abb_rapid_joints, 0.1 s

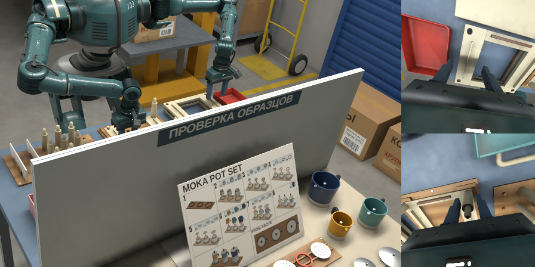R joints 78 32 -94 102 -101 82 -109, 431 -98 57, -1 0 -100, 1 -100 -1, 36. L joints 97 84 -113 123 82 -76 41, 337 361 81, 0 0 -100, 1 -100 0, 66. Torso joints 358. Base. Camera 1571 -776 1067, -61 54 -58, 58 80 14
T_ROB_R: MoveAbsJ [78.3,31.5,-93.8,101.7,-101.4,82.3,-109.2], vmax, fine, tool0;
T_ROB_R: g_MoveTo 35.8;
T_ROB_L: MoveAbsJ [96.8,83.7,-112.9,123.4,81.5,-76.0,41.2], vmax, fine, tool0;
T_ROB_L: g_MoveTo 66.0;
Set_torso [358.2];
Set_base [0.0,0.0,0.0];

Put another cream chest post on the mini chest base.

T_ROB_R: MoveAbsJ [80.9,32.3,-92.0,103.3,-98.7,84.9,-108.8], vmax, fine, tool0;
Set_base [-0.1,0.0,0.0];
